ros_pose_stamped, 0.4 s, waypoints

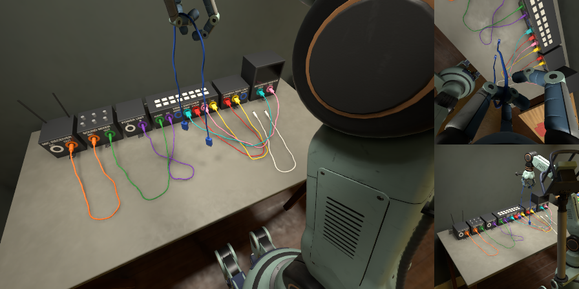R 452 72 431, 10 1 -99, 48 -88 4, 29, tips 0 28 103, 16 9 132, -17 9 133. Base. Camera 49 180 589, 56 -25 -79, -41 -91 0
pose: {position: {x: 0.4521, y: 0.0720, z: 0.4309}, orientation: {x: 0.967, y: 0.247, z: 0.052, w: 0.007}}
gripper: {position: 0.0286}
thumb: {thumb_x: 0.0000, thumb_y: 0.0285, thumb_z: 0.1026}
index: {index_x: 0.0164, index_y: 0.0094, index_z: 0.1325}
middle: {middle_x: -0.0170, middle_y: 0.0094, middle_z: 0.1329}
base: {forward: 0.0000, left: 0.0000, turn_left: 0.000}

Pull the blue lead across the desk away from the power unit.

pose: {position: {x: 0.4521, y: 0.0720, z: 0.4310}, orientation: {x: 0.967, y: 0.247, z: 0.052, w: 0.007}}
thumb: {thumb_x: 0.0000, thumb_y: 0.0286, thumb_z: 0.1025}
index: {index_x: 0.0167, index_y: 0.0092, index_z: 0.1331}
middle: {middle_x: -0.0169, middle_y: 0.0093, middle_z: 0.1329}
base: {forward: -0.0001, left: 0.0000, turn_left: 0.000}
